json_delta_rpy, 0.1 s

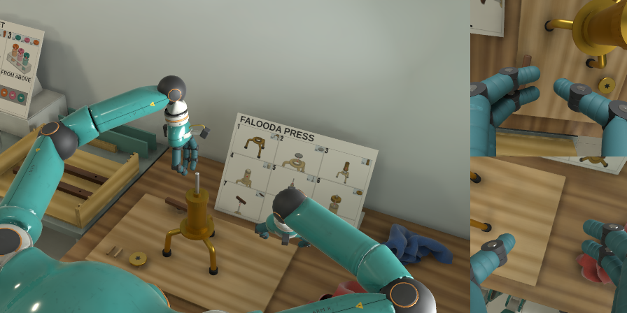R 458 -208 216, 49 17 -86, 32 -95 0, 70, tips 0 -44 146, 12 43 147, -12 43 147. L 570 117 221, -1 -17 -99, -99 -12 3, 13, tips 0 14 139, 12 -16 142, -12 -16 142. Base. Camera -485 -483 1160, 74 32 -59, 43 -90 4

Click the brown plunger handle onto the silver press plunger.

{"right": {"grip": 0.56}, "left": {"position": {"x": 11.6, "y": 11.1, "z": -10.4}, "rotation": {"roll": -1.3, "pitch": -0.1, "yaw": -1.3}, "grip": 0.24, "thumb": {"thumb_x": 0.0, "thumb_y": 13.1, "thumb_z": 6.0}, "index": {"index_x": 0.0, "index_y": -10.5, "index_z": 4.0}, "middle": {"middle_x": 0.0, "middle_y": -10.5, "middle_z": 4.0}}}
